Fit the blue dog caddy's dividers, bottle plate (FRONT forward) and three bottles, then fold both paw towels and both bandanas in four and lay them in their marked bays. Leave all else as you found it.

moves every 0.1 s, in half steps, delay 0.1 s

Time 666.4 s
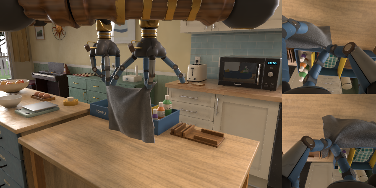C513 R507537450500600500483500599002t500495675i638500662m501516678r361500661e549478355 L459537487500600499404500473001t500505676i575500679m499485678r361500661e365460532

R481524478500498500500 L481524478500494500500
R481524478 L481526478500494500500
R479526476 L479526476500494500500
R478526474 L478526474500494500500
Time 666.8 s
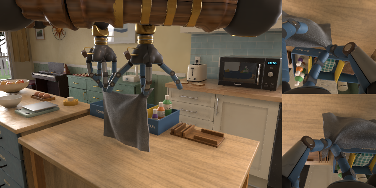C513 R504542445500600500482500598002t500495675i638500662m501516678r361500661e549481352 L456542483499600500405499469001t500505676i575500679m499485678r361500661e365462532

R478526475 L478526474e499510502
R478526475 L478526474500496500500
R478526474 L478526474500496500500
R478526474 L478526474498496499500
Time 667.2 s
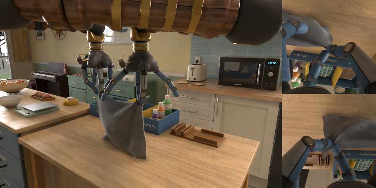C513 R499549439500600501482499598002t500495675i638500662m501516678r361500661e549486348 L451549476500600500406500465001t500505676i575500679m499485678r361500661e365466533

R478526474e499510487 L478526474498496499500
R478526474e499510487 L478528475500496500500
R478526474e497520489 L478526475500496500500
R478526474e497520487 L478526474500496500500
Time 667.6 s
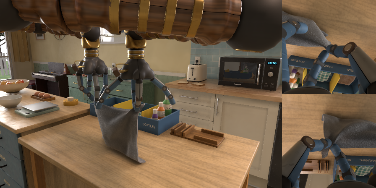C513 R495556434500600500482500598002t500495675i638500662m501516678r361500661e548489344 L447556471500600499408499462001t500505676i575500679m499485678r361500661e365469533

R478526474e497518489 L478528474500496500500
R478528475 L478528474500496500500
R478528475 L478526474500496500500
R479526476 L478528474500496500500e506514500
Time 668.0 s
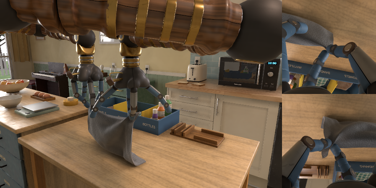C513 R491562428500600500482500598002t500495675i638500662m501516678r361500661e548494341 L442562465500600500409499459001t500505676i575500679m499485678r361500661e366473533

R478526474 L478528474500496500500
R478528474 L478528475500496500500
R478528475 L478526475498496499500
R479526476 L479526476500496500500
